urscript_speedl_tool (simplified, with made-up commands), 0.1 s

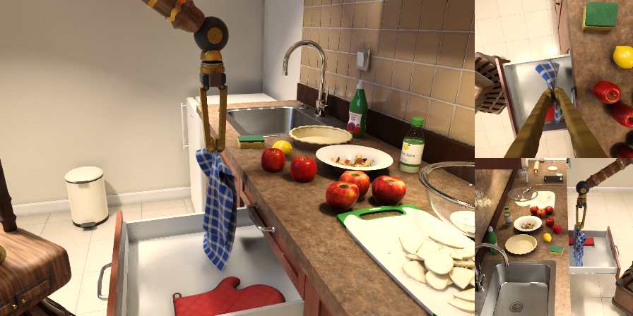R -69 352 1068, 1 100 0, 97 -1 24, 3. Camera 732, 0 35 94, 100 0 0

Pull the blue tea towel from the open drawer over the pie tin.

speedl(in_tool([0.017, -0.002, -0.230, -0.05, 0.00, 0.00]), a=5)
rq_move(255)
